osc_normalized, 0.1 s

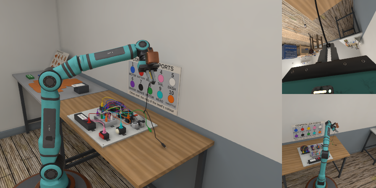R 442 -491 401, -37 -66 -65, 87 -49 0, 12. Base. Camera -463 -1189 725, 72 61 -33, 66 -75 3

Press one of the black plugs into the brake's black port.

[-0.017, -0.029, 0.105, -0.015, 0.009, 0.067, 1.00, 0.000, 0.000, 0.000]
